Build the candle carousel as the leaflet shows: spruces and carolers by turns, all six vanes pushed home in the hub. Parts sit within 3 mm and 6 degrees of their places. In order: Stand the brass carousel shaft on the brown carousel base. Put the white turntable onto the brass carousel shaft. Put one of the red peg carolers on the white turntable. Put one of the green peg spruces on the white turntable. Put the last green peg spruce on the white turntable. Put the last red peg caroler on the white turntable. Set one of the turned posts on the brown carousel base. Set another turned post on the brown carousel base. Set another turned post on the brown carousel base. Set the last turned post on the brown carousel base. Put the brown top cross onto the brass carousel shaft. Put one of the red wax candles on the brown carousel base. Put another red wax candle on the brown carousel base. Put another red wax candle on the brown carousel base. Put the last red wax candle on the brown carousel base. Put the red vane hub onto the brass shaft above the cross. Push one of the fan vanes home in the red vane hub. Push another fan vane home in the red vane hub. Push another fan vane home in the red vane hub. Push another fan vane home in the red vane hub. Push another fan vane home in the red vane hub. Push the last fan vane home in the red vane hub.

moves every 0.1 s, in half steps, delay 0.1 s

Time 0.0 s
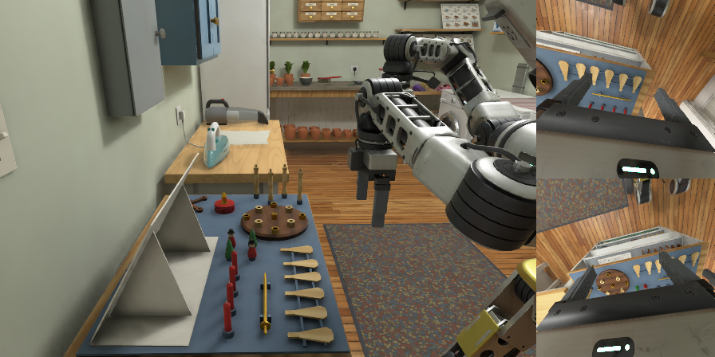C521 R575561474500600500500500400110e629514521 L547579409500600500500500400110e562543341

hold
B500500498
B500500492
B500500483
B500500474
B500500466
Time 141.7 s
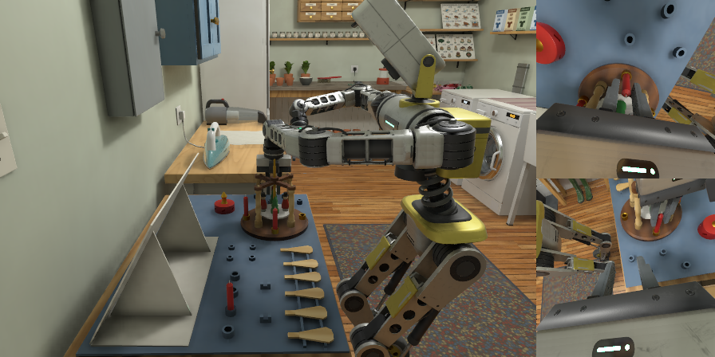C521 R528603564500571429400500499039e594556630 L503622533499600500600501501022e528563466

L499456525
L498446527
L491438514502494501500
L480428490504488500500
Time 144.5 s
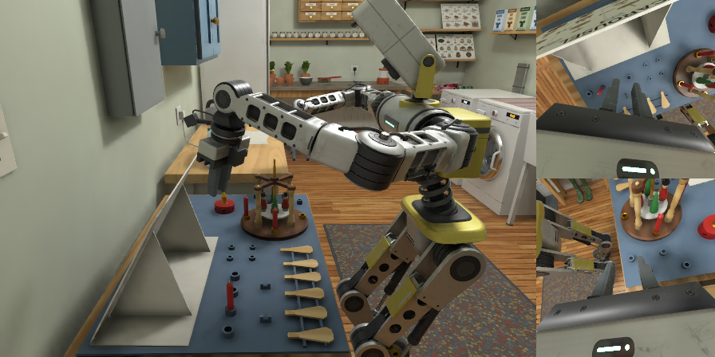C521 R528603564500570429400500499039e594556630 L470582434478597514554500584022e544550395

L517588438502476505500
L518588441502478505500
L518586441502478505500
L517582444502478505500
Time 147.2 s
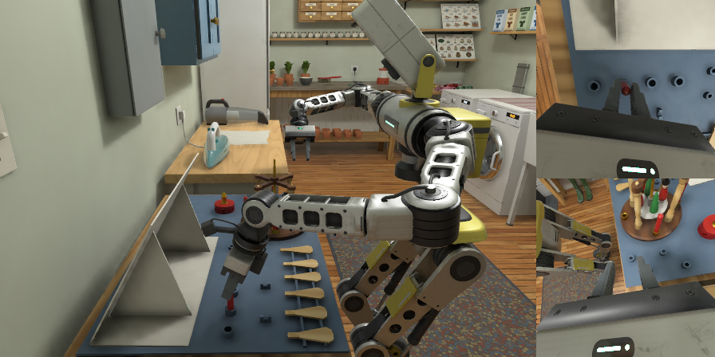C521 R528603564500571429400500499039e594556630 L477627409466594509525500597012e563567380

hold
L500488500
L500468500
L510458512
L527462536
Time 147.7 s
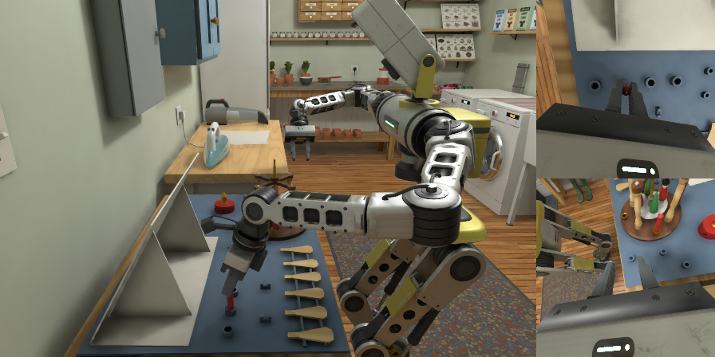C521 R528603564500571429400500499039e594556630 L477623409466594508525500597012e564565380

L544474559
L555484576
L562490585
L565492589
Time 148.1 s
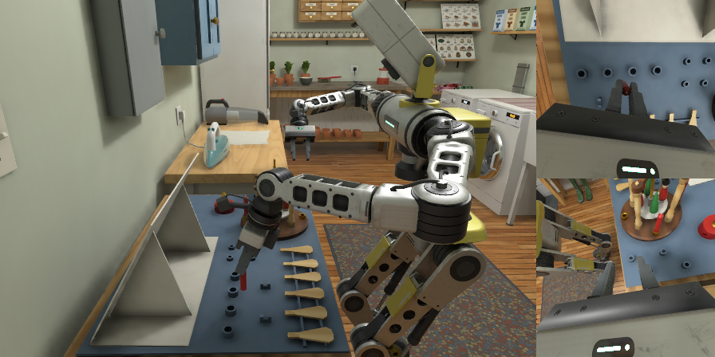C521 R528603564501571429400500499039e594556630 L485618421466594508524500597012e566564379

L564494591
L564494591
L565492589e473498515
L565492589
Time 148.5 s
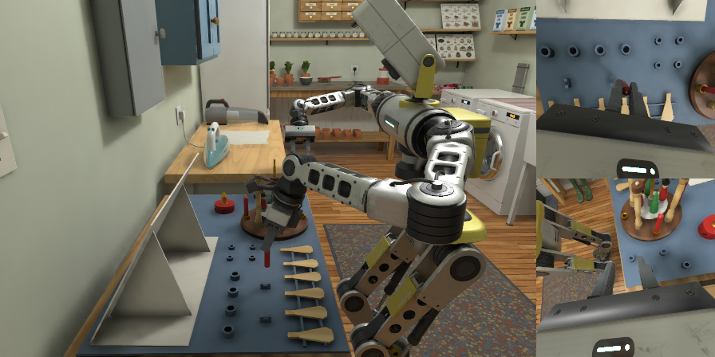C521 R528603564501571429400500499039e594556630 L499616440466594508524500597012e563565380

L564492591
L566494591501502498500
L564494591
L560494591
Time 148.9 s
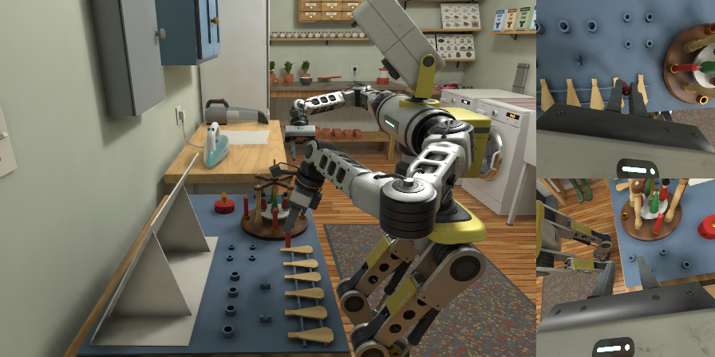C521 R528603564501571429400500499039e594555630 L512614459466594509525500597012e554566386

L552496594
L544498600e427510596
L531500606
L517502607
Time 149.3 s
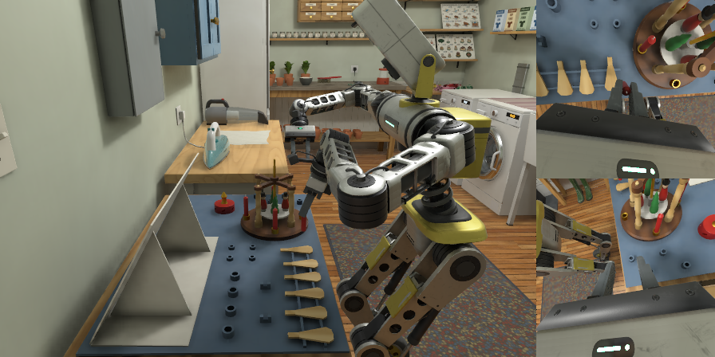C521 R528603564501571429400500499039e594556630 L524613482467594509525500597012e535570409

L508506608
L502508603
L499508587
L497506563
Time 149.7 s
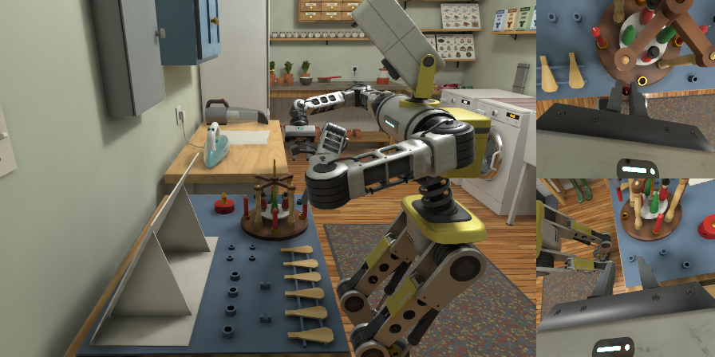C521 R528603564500571429400500499039e594556630 L525615505467594508525500597012e528572432

L499502536
L499500515
hold
hold
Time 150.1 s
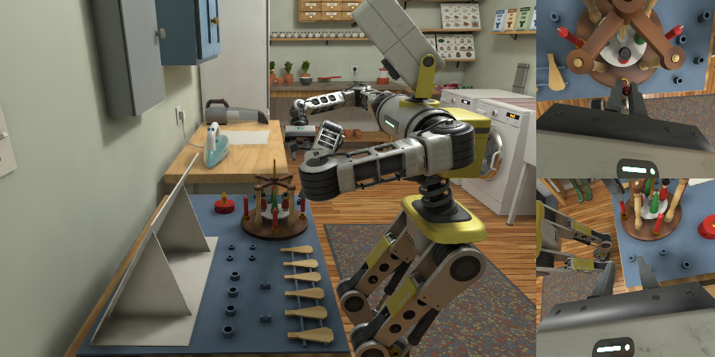C521 R528603564500571429400500499039e594556630 L525615511467594509525500597012e527572437

hold
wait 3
L500510500
L499520502499500502500
L499524502
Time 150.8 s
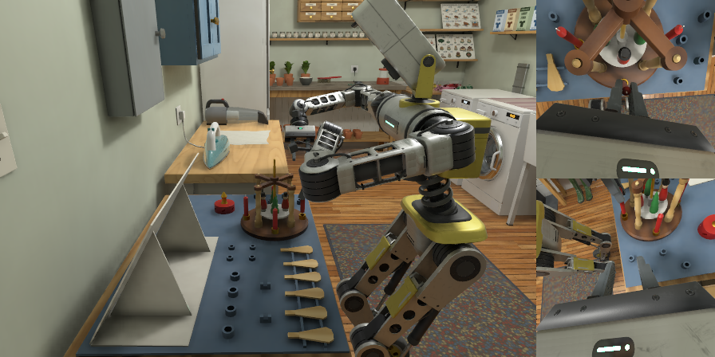C521 R528603564500571429400500499039e594556630 L524617511467594509525500597012e527573436

L502522501
L500520500
L498524499
L498514499
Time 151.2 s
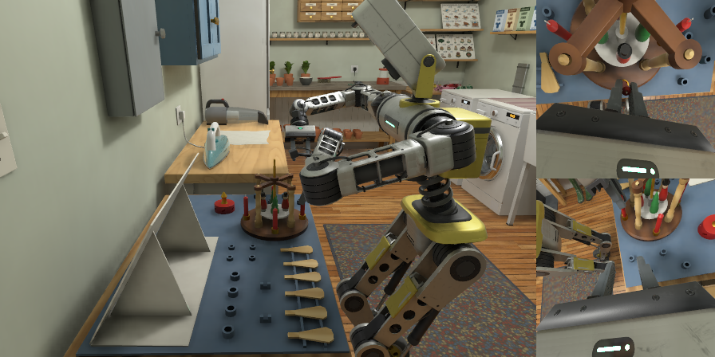C521 R528603564500571429400500499039e594556630 L525621512466594509525500597012e528575437

hold
hold
R500500500500500500540 L498504499500500500515
R500500500500500500540
R498500499500500500540
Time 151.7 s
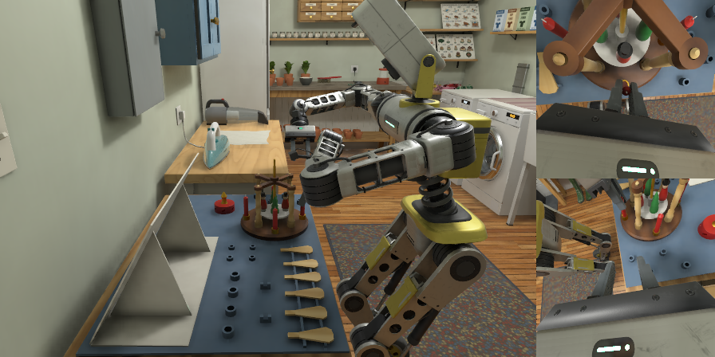C521 R528603564500571429400500499053e595556630 L524622512466594509526500597028e528576436

R500500500500500500521
hold
R500500500
R496500499 L503496499
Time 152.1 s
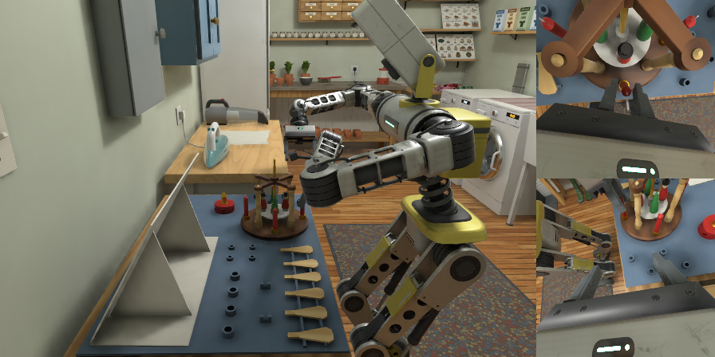C521 R528603564500571429400500499090e594556630 L524622512466594509525500597027e528576436

R479506492503506499500 L513486499
R461514485508512497500 L527474497
R436522478513520494500 L536462494
R415528470515526495500 L535458486500502500500e492464499
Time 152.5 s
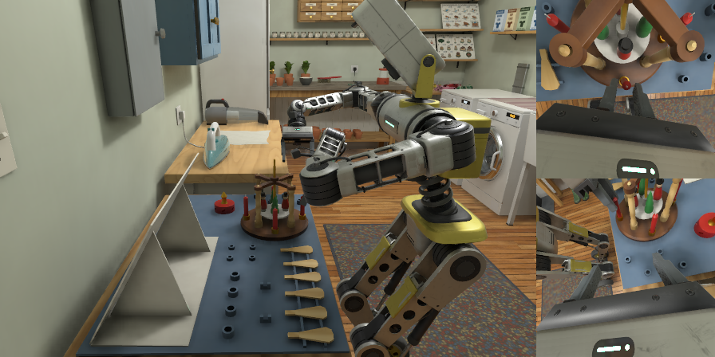C521 R523605562498573432400502505090e587559629 L528618511466594509525500597027e528574437

R405532464515530495500 L514464463500510500500e493446461
R403532463517532494500e410524472 L489474438500518500500e506456423
R400532464517534494500e408518465 L470482420501522498500e522476386
R400532464517534494500 L462486413501526498500
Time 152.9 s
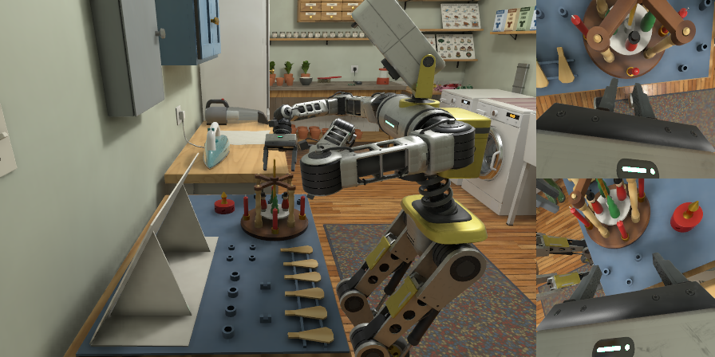C521 R505610555489580441403504524090e573564625 L531612504466593511532500595027e527567429

R402534465517532494500 L459488410498528499500e550498378
R402532465517532494500 L457488409498528499500
R404532466517532494500 L458488407500526500500
R406534467517532494500 L458488407500526500500
